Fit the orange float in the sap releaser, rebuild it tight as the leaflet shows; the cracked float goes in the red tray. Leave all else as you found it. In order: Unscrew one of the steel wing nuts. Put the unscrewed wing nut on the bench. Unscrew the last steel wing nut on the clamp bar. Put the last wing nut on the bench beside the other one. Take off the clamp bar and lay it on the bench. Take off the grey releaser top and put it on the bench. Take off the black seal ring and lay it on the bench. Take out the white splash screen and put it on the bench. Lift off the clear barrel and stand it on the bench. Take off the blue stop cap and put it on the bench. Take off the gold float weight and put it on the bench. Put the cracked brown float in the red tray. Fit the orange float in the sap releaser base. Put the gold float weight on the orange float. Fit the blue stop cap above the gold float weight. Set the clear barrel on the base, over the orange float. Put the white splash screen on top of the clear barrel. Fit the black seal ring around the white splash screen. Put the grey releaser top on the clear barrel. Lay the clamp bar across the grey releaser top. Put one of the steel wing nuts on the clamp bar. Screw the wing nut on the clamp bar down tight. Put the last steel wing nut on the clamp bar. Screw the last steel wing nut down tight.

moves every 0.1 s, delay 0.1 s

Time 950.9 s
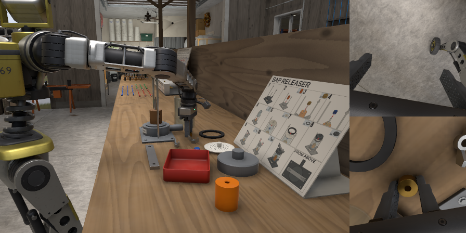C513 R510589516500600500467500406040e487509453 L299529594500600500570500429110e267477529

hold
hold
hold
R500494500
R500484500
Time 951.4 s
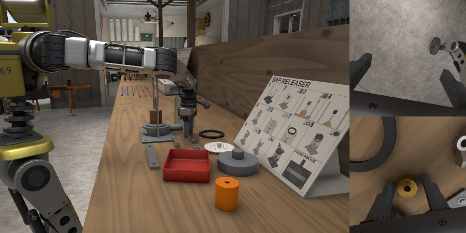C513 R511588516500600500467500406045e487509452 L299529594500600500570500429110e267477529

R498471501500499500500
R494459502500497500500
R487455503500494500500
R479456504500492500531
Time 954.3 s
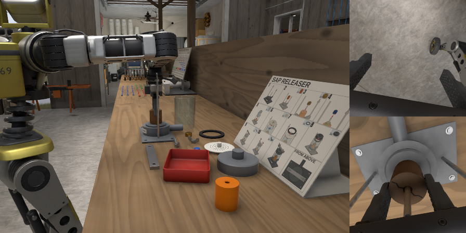C513 R475564524500600500518500402053e487497453 L299529594500600500570500429110e267478529

R500471500
R500461500e498478499
R500456500e497476500
R500455500
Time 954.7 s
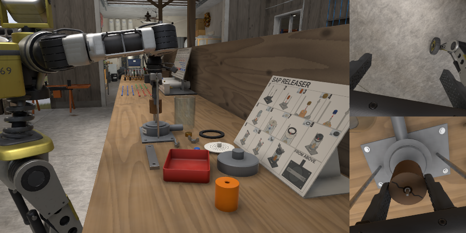C513 R475548524500600501518500402053e487488452 L299529594500600500570500429110e267477529

R501458500
R503463501
R512474502
R526487504
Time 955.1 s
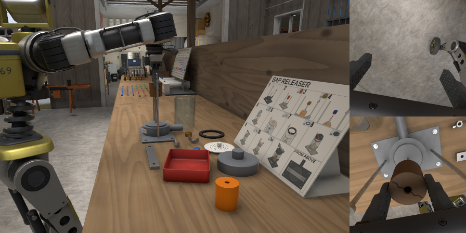C513 R477533524500600500518500402053e485482452 L298529594500600500570500429110e267477529

R533498500500501500500
R533505490500502500500
R526509474500505500500
R517512458500507500500
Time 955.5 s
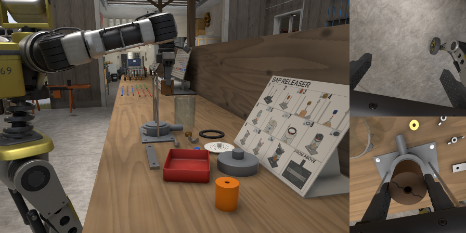C513 R490534519499600500514500401053e487485447 L299529594500600500570500429110e267477529

R511514450500508499500
R510515448499509500500
R509515448499509501500e497509450
R509515447499509500500e493509450
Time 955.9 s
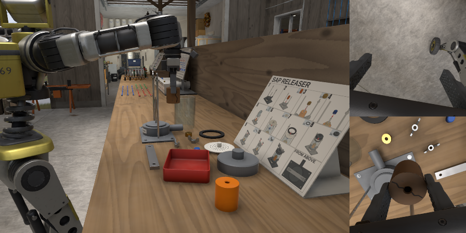C513 R495540497500600500501500400053e488489425 L299529594500600500570500429110e267477529

R509515447500509500500e489510450
R510515447500509500500
R510515448499509500500
R509515448499509500500
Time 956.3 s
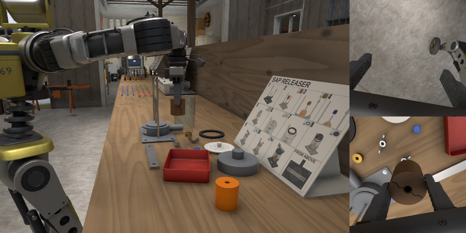C513 R500547474500600500487500401053e482494404 L299529594500600500570500429110e267478529

R509515447500508500500
R510514447500508500500
R510515448499509500500
R509516449499509500500
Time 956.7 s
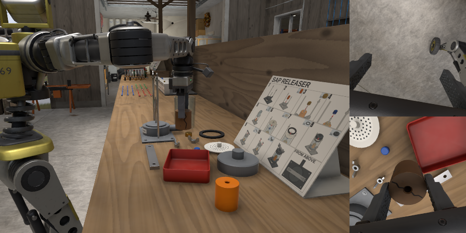C513 R504554450500600500474500403053e471500386 L299529594500600500570500429110e267478529

R508522458500507500500
R506532471500505500500
R503539484
R501540494
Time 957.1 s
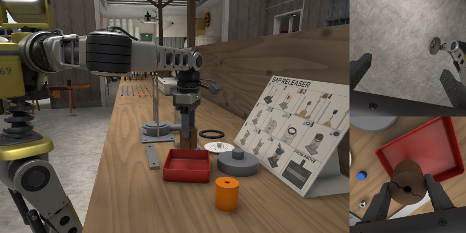C513 R507567437500600500467500406053e464502380 L299529594500600500570500429110e267478529

R500533499
R500522500
R500511500
hold
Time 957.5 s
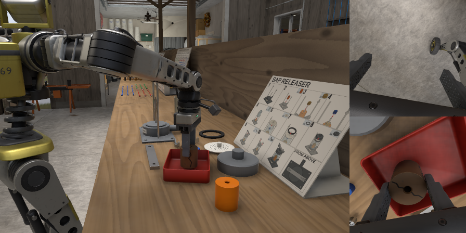C513 R507577436500600500467500406053e465502381 L299529594500600500570500429110e267478529

hold
R500500500500500500516
hold
hold
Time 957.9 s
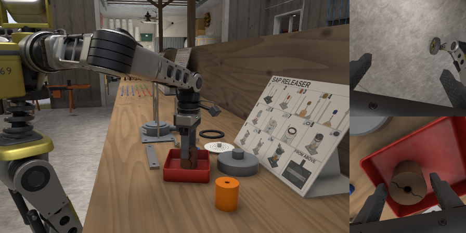C513 R507577436500600500467500406069e465502381 L299529594500600500570500429110e267478529

R500494500
R500485500
R501480496
R503481489500500501513e491504494
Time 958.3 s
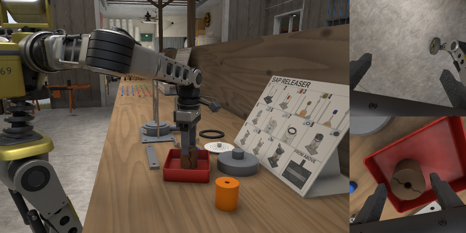C513 R507572436500600500467500406069e463502380 L299529594500600500570500429110e267478529

R508486476e487506490
R513492462e483505487
R515496453e483504488
R516496449e483504489
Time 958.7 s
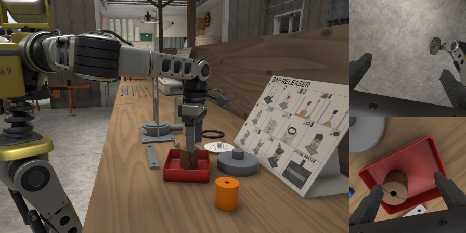C513 R512568421499600500467500406082e457505375 L299529594500600500570500429110e267478529

R516495448e484503490
R516496448e488501493
R516497449e492503496
R516496451
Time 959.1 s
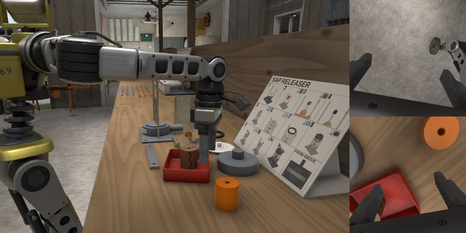C513 R519566398499600501467501406082e452506372 L299529594500600500570500429110e267477529

R513497459
R509498471
R506499484
R503499494
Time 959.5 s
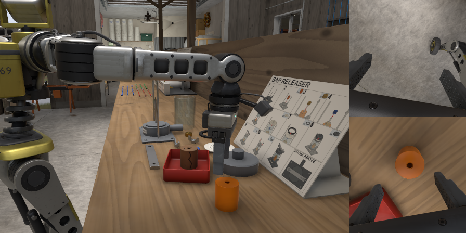C513 R523565385499600501467500406082e453505372 L299529594500600500570500429110e267477529

hold
R500500500
hold
R502506499
R505516497
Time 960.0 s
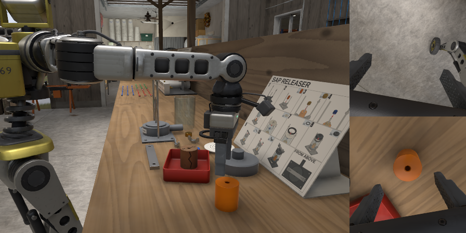C513 R523565384500600500467500406082e453505372 L299529594500600500570500429110e267477529

R506523496
R505526497500501499500
R503523498
R501516499
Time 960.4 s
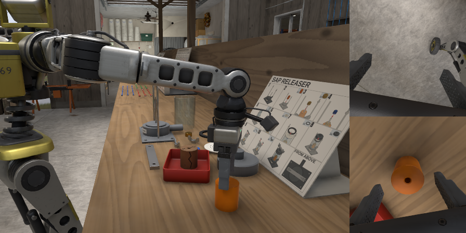C513 R526575383500600500466500406082e456505374 L299529594500600500570500429110e267477529

R500509500
hold
hold
R500500500500500500460
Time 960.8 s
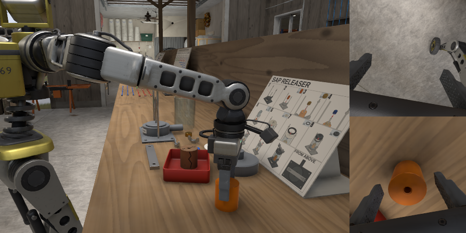C513 R526578383500600500466500406082e456505374 L299529594500600500570500429110e267477529

R500500500500500500460
R500500500500500500460
R500500500500500500460e500504500
R500500500500500500490
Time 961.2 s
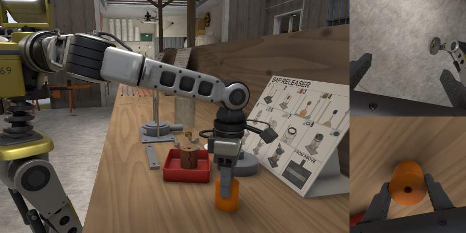C513 R526579383500600500466500406052e456505374 L299529594500600500570500429110e267477529

R500494500500500500490
R499484501500499500490
R498476507
R496472516500499500500
